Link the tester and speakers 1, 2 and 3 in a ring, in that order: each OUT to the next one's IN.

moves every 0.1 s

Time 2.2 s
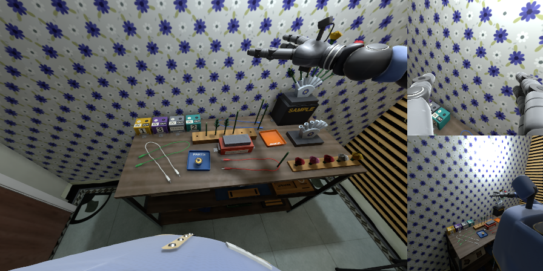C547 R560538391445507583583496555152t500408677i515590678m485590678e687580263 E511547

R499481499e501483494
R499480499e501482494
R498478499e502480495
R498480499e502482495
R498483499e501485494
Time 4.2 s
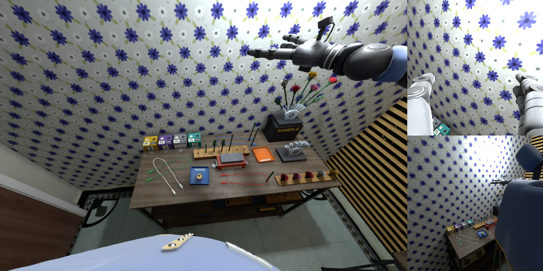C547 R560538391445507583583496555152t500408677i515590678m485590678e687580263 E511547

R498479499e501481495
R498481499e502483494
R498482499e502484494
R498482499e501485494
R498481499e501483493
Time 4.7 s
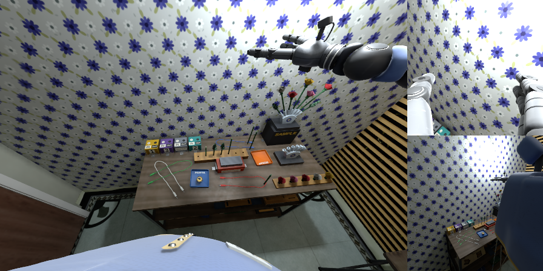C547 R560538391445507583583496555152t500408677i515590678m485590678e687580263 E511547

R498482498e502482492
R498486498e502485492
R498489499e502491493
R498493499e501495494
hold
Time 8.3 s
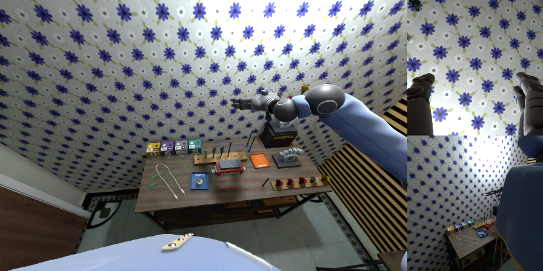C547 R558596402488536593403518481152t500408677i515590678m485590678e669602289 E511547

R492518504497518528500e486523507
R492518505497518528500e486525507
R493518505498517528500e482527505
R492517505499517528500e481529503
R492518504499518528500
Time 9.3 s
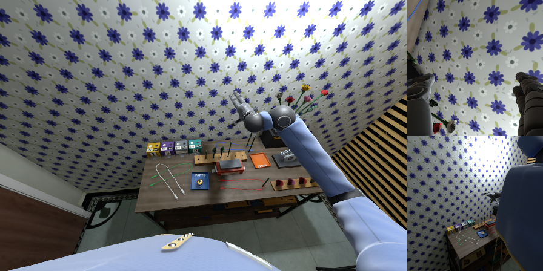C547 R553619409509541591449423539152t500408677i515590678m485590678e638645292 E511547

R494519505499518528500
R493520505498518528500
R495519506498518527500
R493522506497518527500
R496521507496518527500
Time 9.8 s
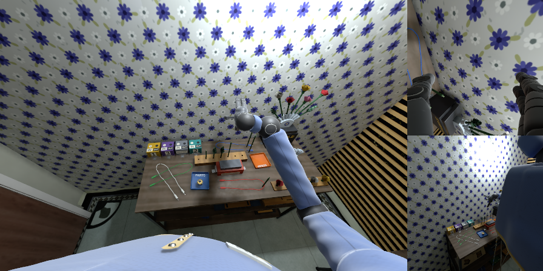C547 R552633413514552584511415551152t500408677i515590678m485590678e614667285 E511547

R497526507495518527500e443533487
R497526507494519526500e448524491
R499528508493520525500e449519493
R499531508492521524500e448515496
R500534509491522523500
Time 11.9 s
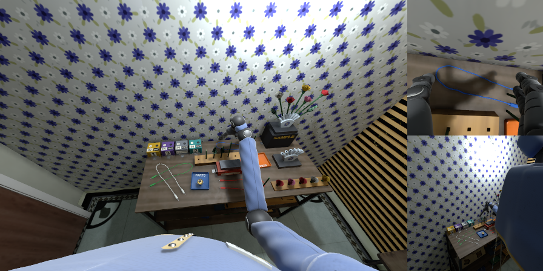C547 R553695426506591540598488514152t500408677i515590678m485590678e560684280 E511547

R498498499
hold
hold
R501508500500501500500
R503518501
R505527502499501500500
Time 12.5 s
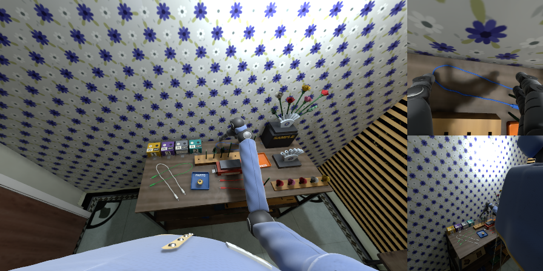C547 R554700427506591540598488513152t500408677i515590678m485590678e562684279 E511547

R505531502499502500500
R504528501
R501522500
R499515500500500500500
R500510499
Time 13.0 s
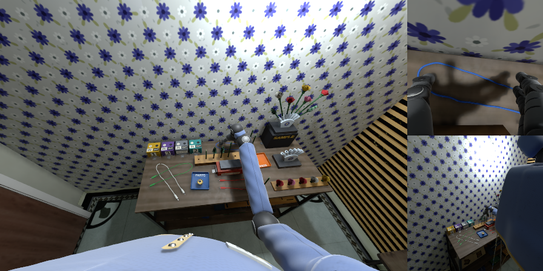C547 R556713427507592539599488511152t500408677i515590678m485590678e567685277 E511547

R499504499
hold
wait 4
R499498500
hold
hold
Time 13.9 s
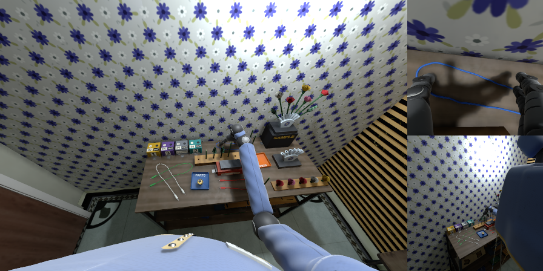C547 R556714428507592539599488511152t500408677i515590678m485590678e568685277 E511547

hold
R499499499
R499500499
R499501499
hold
R499500499
R499500499
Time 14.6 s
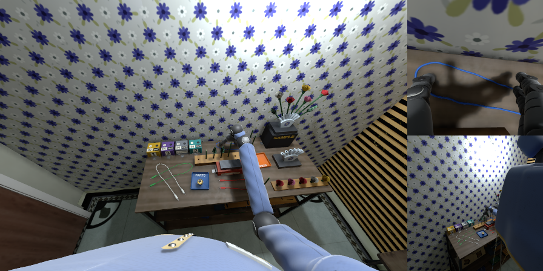C547 R556715427507592539599488511152t500408677i515590678m485590678e568685277 E511547

R497500499
R494500499
R491500499
R488500500
R485500500
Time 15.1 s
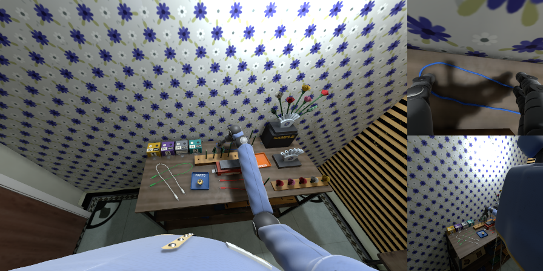C547 R553716427507592539599488511152t500408677i515590678m485590678e568685277 E511547

R483500499
R482500499500499500500
R481500499
R481500499
R481500499
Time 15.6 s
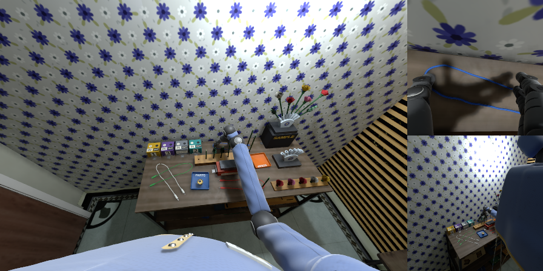C547 R544716427506592539599488512152t500408677i515590678m485590678e566684278 E511547

R482500498
R481500498
R481500498
R481500498t500499499
R482499498t500498499
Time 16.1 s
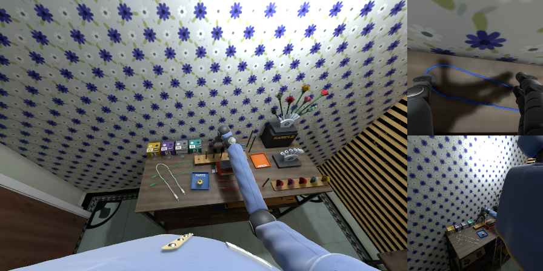C547 R534716427506592539599489512152t500409677i515590678m485590678e564684279 E511547

R482500497
R482500497
R484499497
R487500498
R490500498t500499500
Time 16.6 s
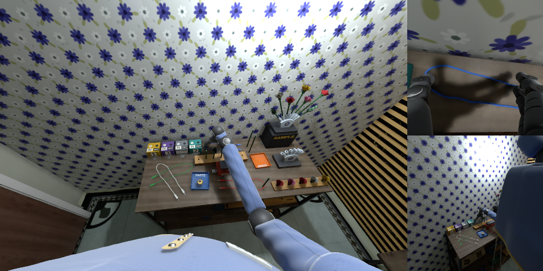C547 R526717426506592539599489512152t500408676i515590678m485590678e564684280 E511547

R493500498
hold
hold
hold
R500494500
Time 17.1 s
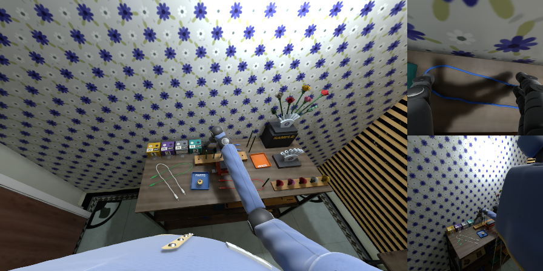C547 R524716426506592538599489512152t500407677i515590678m485590678e563684280 E511547

R500488500
R501479500t500501500
R502471498t500505500i500496500m500496500
R502462497501500500500t500513500i500488500m500488500
R502456496502500500500t500512500
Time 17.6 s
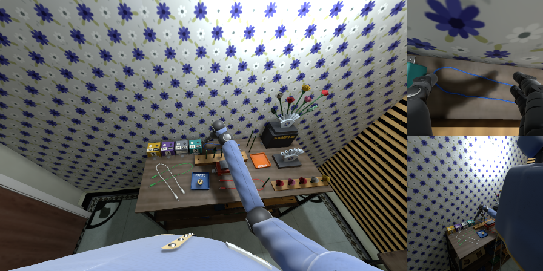C547 R526702425506592540599489512143t500416677i515582679m485582679e562683281 E511547

R502453494504500499500t500510499i500490499m500490499
R503452491505500500500t500507500i500489500m500489500
R505453487508500501500t500506500i500489500m500489500
R505454482511500501500t500506500i500488500m500488500
R506456479514500503500t500507500i500489500m500489500
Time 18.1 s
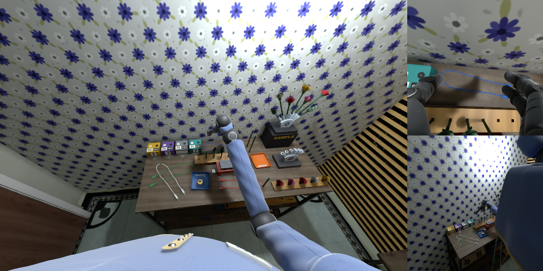C547 R528676418504584554599488510114t500428677i515565678m485565678e566684279 E511547

R507457480516499505500t500507500i500489500m500489500
R506459486515499507500t500508500i500488500m500488500
R504464493512500507500t500508500i500488500m500488500
R501472499508500506500t500509500i500488497m500488497
R499479503505500505500t500509500i500488491m500488491
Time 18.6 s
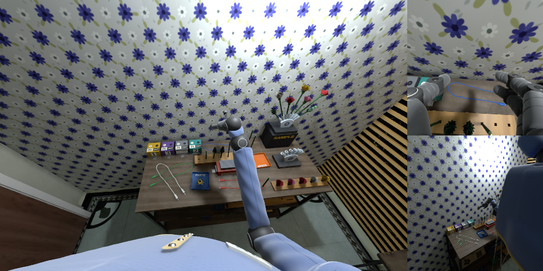C547 R531657415494571570599498510084t500440677i515547676m485547676e561689268 E511547

R499489502t500509500i500488486m500488486
Rt500509500i500488486m500488486
R500498499t500511494i500489490m500489490
Rt500512489i500490495m500490495
Rt500512485i500491498m500491498
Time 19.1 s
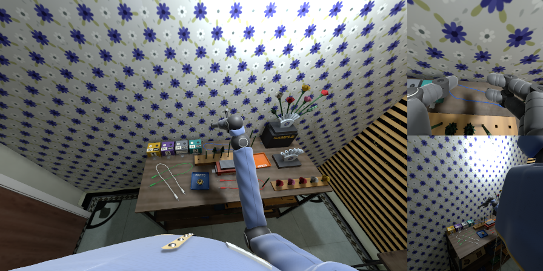C547 R531655415493570571600499510048t500458669i515528660m485528660e557689268 E511547

Rt500513487i500489500m500489500
R497499499t500510492i500495500m500495500
R497499499t500507497i500495500m500495500
Rt500505500
Rt500505500
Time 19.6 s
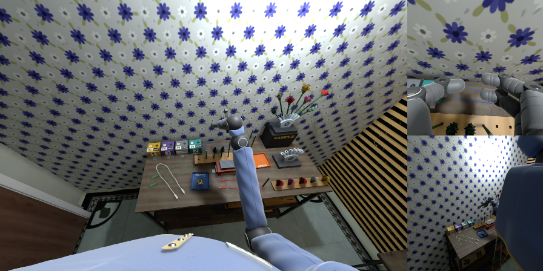C547 R531655415494570571600499510026t500471659i515520660m485520660e558689268 E511547

Rt500508500
hold
Rt500505500
Rt500504498i500496499m500496499 B498501502
Rt500501499i500499500m500499500 B492504506
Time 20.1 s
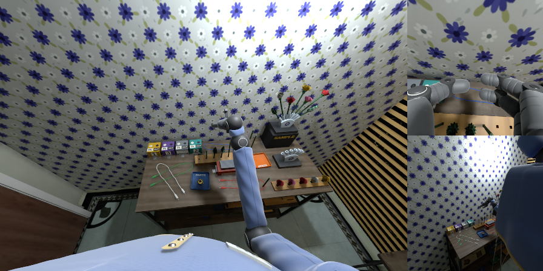C547 R530656415493570571600499510015t500480658i515518660m485518660e558689267 E511547

Rt500501500i500501500m500501500 B483509512
Rt500500501 B474514519
Rt500500501 B467517525
R497497498 B459521530
B452524535
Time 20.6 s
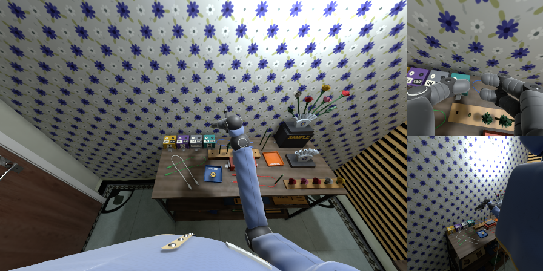C548 R530655414493570571600499510017t500480659i515519660m485519660e561689268 E511547

B447526539
B444528542
B441530544
B440530545
B440530544
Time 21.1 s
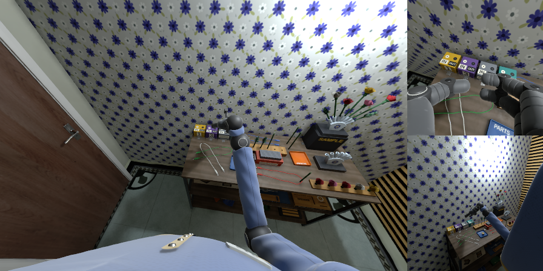C547 R531655415494570571600499510017t500480659i515519660m485519660e562689269 E511547

B442529543
B445527541
B449525538
B454523533
B461520528
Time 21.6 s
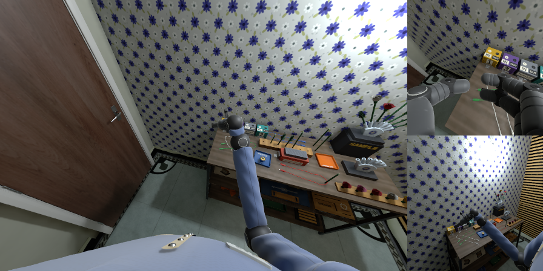C547 R531655415494570571600499510017t500480659i515519660m485519660e559689269 E511547

B469516523
B478512517
B487507510
hold
hold
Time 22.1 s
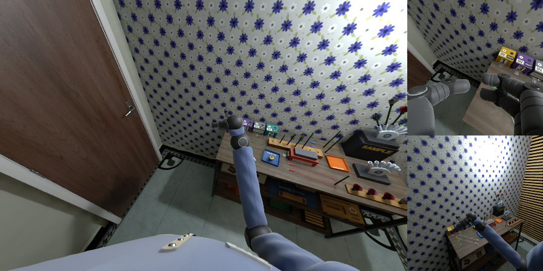C547 R531655416494570571600499510017t500480659i515519660m485519660e559689269 E511547

hold
hold
hold
hold
hold
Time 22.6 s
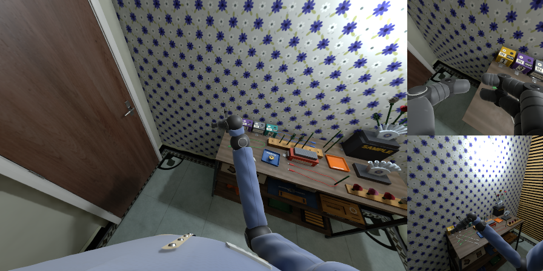C547 R531655415494570571600499510017t500480659i515519660m485519660e558689268 E511547

hold
E497499
E479494
E449486
E419477
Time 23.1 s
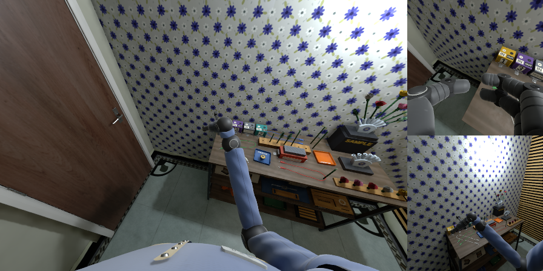C545 R508656417485570570598499522017t500480659i515519660m485519660e553690275 E504545

E401472
E403473
E425480
hold
hold
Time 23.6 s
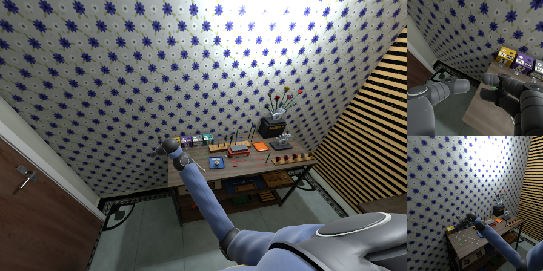C539 R433658405459570558581499558017t500480659i515519660m485519660e530692291 E481539

hold
hold
hold
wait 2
R500501502498505503500
R501503506496511506500
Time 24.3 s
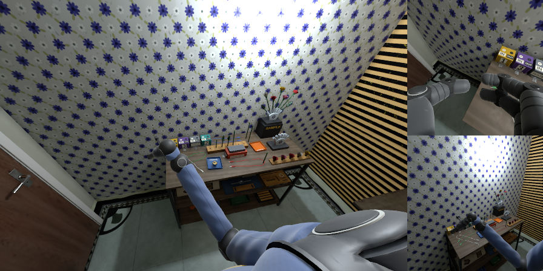C539 R429659404458570557580500559017t500480659i515519660m485519660e530692293 E480538

R503507510494515509500
R505511513492519511500
R505516516490523513500
R506521519489525513500
R506529518488526512500
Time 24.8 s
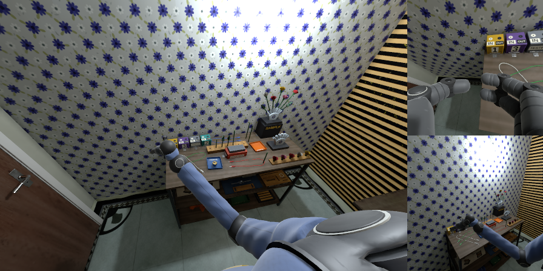C539 R432667413466572561594528521017t500480659i515519660m485519660e542689305 E480538

R507533517487526511500
R508537516485526510500
R506538514484526509500
R505539514484526507500
R505540515483526505500
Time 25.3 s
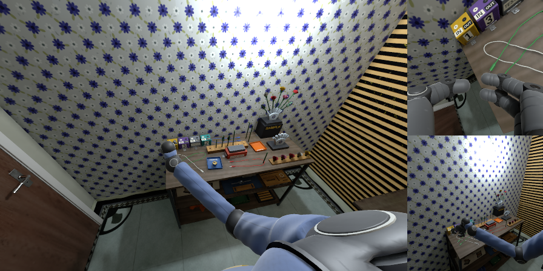C539 R436688422480583552583543465017t500480659i515519660m485519660e538686311 E480538

R504541515481525504500
R502540516480523502500
R500535515481518499500
R499527513483513497500
R499519509486507497500
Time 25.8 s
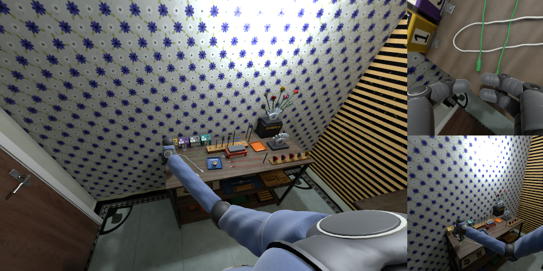C539 R438710430493597525560524424017t500480659i515519660m485519660e520679318 E480538

R499512506490503497500
R499505502495501498500
hold
hold
hold
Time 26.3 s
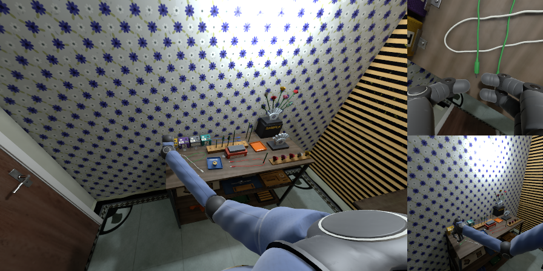C539 R438713432496599515559515420017t500480659i515519660m485519660e515675321 E480538

hold
hold
R500499500
R501499500
hold
hold
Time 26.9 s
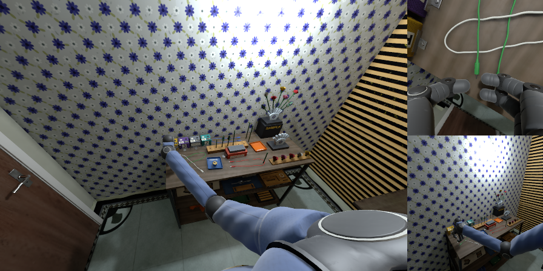C539 R438714432496599516559515420017t500480659i515519660m485519660e515675321 E480538

hold
R506506506496499499500
R511515512491499497500
R512518513490499497500
R510516510492499498500
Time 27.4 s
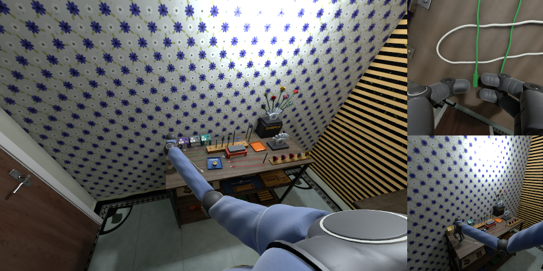C539 R442719436499600505560505420017t500480659i515519660m485519660e511671326 E480538

R507513505495499499500
R503509501498499499500
R501505499
hold
hold
hold
